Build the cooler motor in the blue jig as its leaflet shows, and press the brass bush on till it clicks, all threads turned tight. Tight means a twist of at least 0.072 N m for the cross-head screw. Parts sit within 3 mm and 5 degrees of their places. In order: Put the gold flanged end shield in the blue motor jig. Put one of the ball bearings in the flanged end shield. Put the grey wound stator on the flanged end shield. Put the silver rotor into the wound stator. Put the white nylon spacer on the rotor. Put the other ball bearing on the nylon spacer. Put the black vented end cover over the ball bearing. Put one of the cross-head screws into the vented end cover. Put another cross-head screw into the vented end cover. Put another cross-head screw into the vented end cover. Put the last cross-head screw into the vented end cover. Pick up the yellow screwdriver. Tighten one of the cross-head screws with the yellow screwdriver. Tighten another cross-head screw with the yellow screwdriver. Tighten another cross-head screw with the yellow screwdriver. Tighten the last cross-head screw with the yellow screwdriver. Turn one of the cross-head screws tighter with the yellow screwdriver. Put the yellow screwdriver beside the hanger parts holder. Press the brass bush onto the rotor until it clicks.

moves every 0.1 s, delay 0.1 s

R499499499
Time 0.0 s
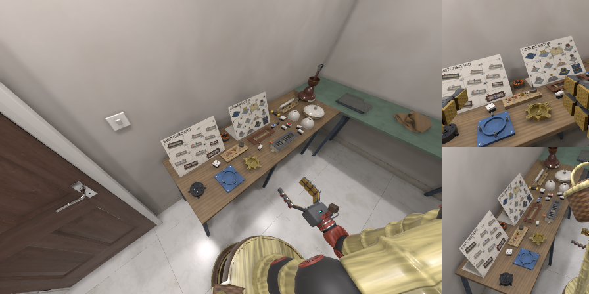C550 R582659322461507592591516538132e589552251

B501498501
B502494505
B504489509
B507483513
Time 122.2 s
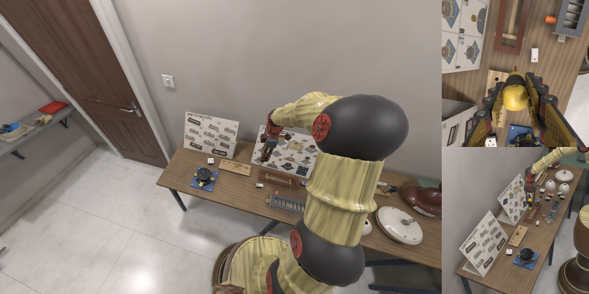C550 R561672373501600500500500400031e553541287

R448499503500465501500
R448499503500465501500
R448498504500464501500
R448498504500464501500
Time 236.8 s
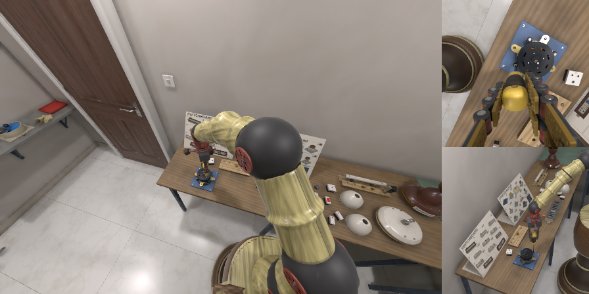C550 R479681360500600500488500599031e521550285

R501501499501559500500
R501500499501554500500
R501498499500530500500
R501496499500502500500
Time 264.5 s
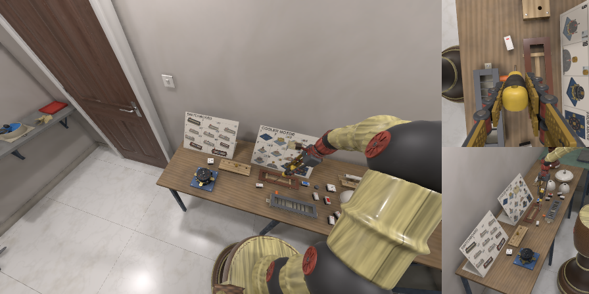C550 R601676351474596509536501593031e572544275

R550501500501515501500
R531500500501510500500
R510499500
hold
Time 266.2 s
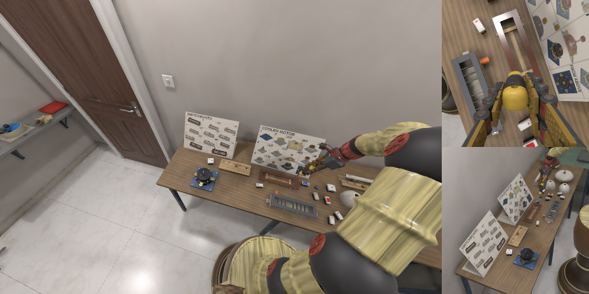C550 R628677352474595518561501579031e587549277

R554503503503518501500
R552502506503519501500
R551503508503520501500
R552504511503520501500
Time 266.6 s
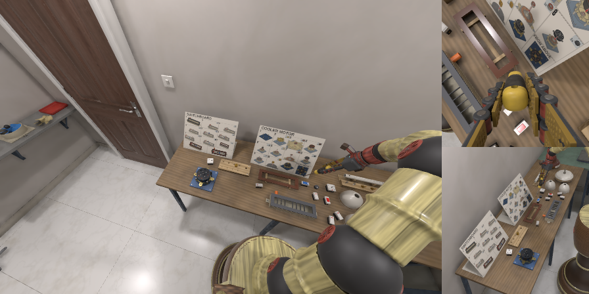C550 R651680353477593528580502560031e599556278

R552505514503521500500
R551505517504521500500
R548506522504521500500
R545506526504522499500
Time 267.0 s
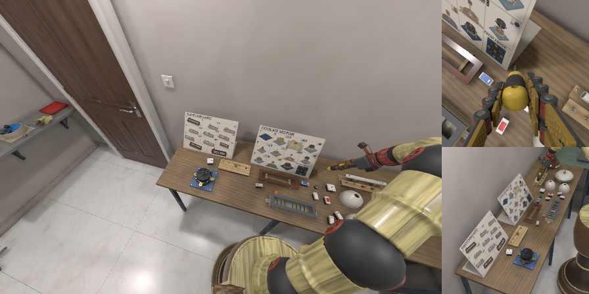C550 R674683359485591538595502533031e610565281

R539507531504521499500
R533507535505520499500
R526508539504519499500
R519509541504518498507
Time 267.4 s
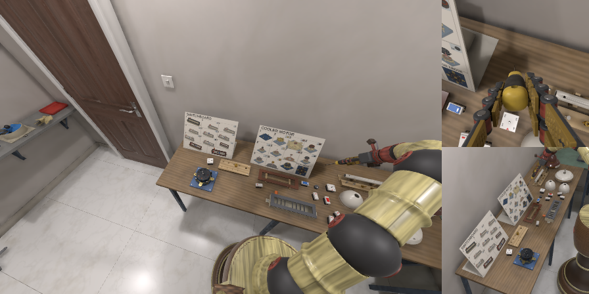C550 R693687372497589545600502502031e618575287

R511508537503515498500
R504509530503512498500
R501515517
R498522504501502499500
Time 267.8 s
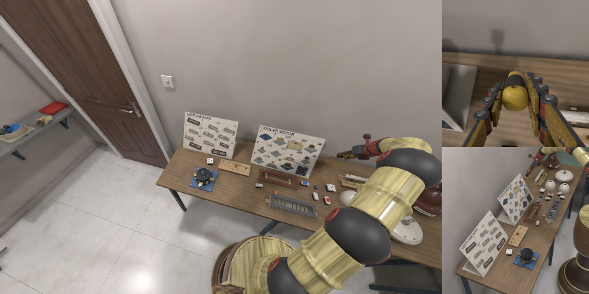C550 R699692386508588548598501482031e619584294

R498524496498501501500
R497523493495500501500
R495523485494500501500
R492527476495500501500
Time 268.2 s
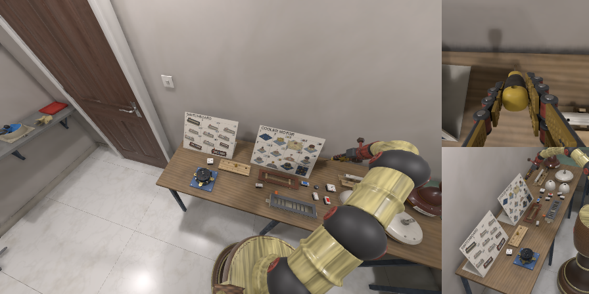C550 R699703388509588546598501478031e621589297

R492530473497500500500
R493529474
R493531477
R494533481
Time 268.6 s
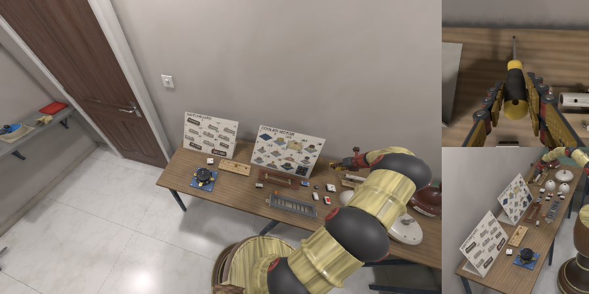C550 R697716377509590542598501478032e622591295

R495531485
R496526490
R497520493
R498515495
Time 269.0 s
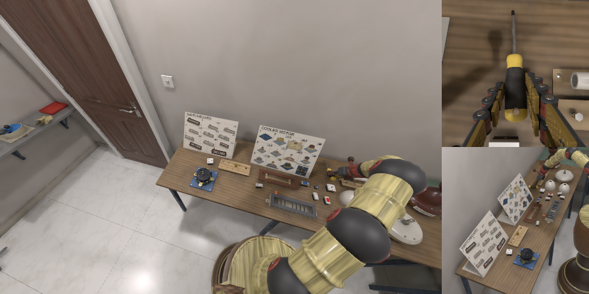C550 R695730371509591541598501478031e625597295

R499507497
hold
hold
R498502499499500500515
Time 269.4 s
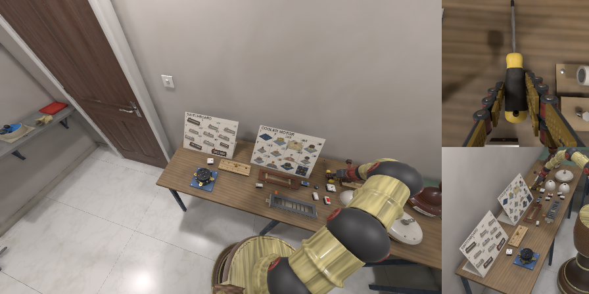C550 R696734370509590542598500478031e626600295

hold
R498502498500500500500
hold
hold
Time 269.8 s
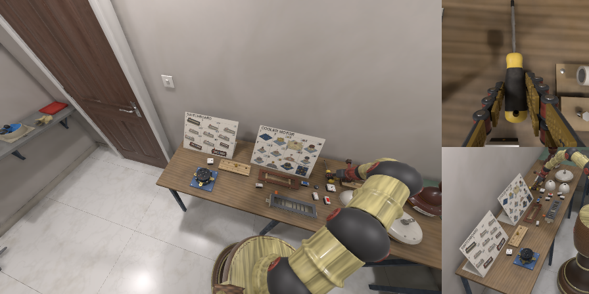C550 R696734371509591541598500478032e626600295

hold
hold
hold
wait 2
R498485499
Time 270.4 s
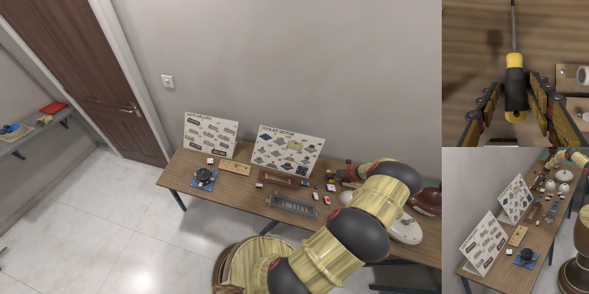C550 R695734370509591541598500478045e626600295

R498470498500500501487
R499463498500499500500
R496470495499497500500
R492480491499491500500
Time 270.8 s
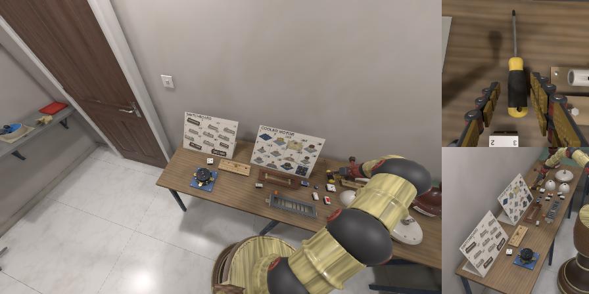C550 R695725370509591541598500479046e624593293

R487489485499485501500
R479492483498480501500
R472493485498475500500
R464492489498471500500
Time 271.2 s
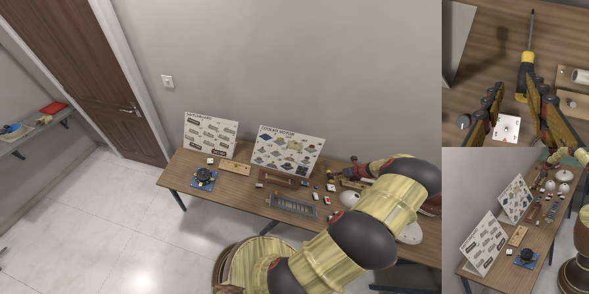C550 R689719365500592540600500499033e622588290

R458493492497469500500
R455493496497467499500
R453495498497466499500
R453496501497466499500
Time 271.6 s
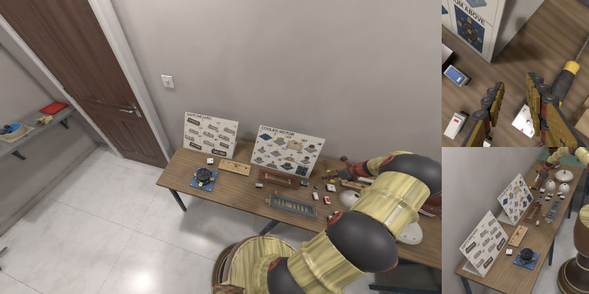C550 R673717362485593533590500543033e619584291

R452497503497466499500
R452496504497465498500
R452495505498465498500
R452496506499466498500
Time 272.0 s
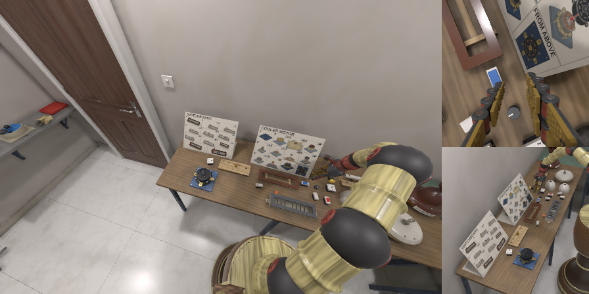C550 R653716363474595518557500582033e611581296

R452497507499466497500
R453497507499466497500
R453497508500467497500
R452498508501467497500
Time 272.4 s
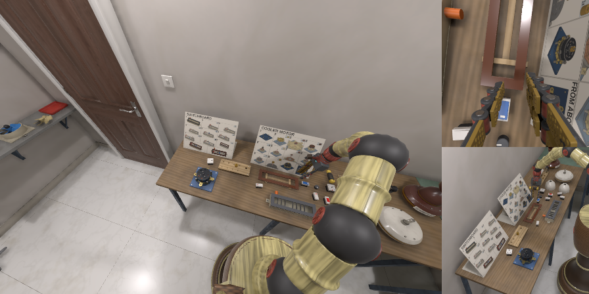C550 R632715367474596502508500600033e601578303

R452497508501466497500
R452498509501466498500
R452498509501467498500
R453498509502467498500
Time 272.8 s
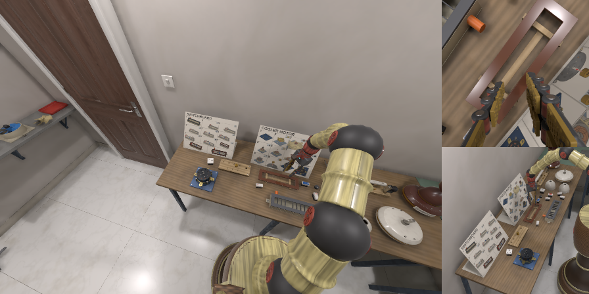C550 R612715371480598491458500591033e588576309

R453498509503467498500
R453498509503467498500
R452499510503467499500
R453499511503467499500
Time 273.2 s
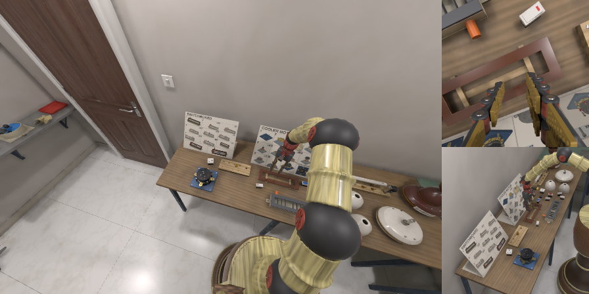C550 R592715376490599487419500558033e574573312

R454499511504467499500
R454499510504467500500
R454499510504466501500
R455500511504466501500
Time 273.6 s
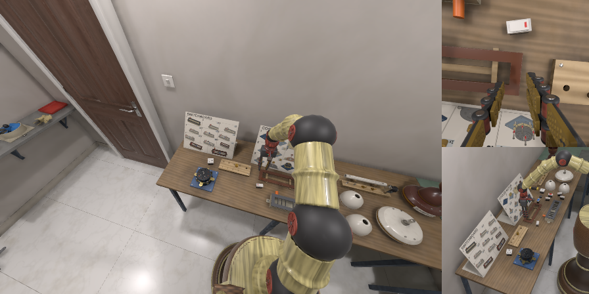C550 R571715381499599489401500511033e560572314

R456501512503467501500
R456501512503467502500
R457501513504467503500
R458502514504467503500
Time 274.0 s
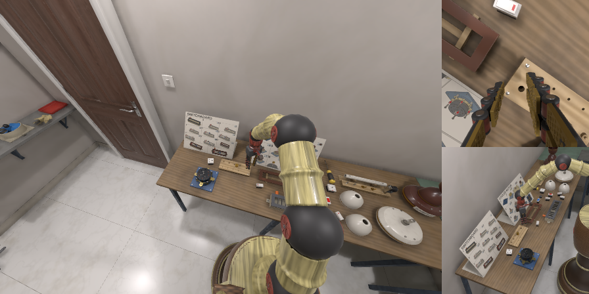C550 R554716386503600493406500466033e549573316

R460503514503468503500
R467504515502473503500
R477506513502479503500
R489509508502488502500
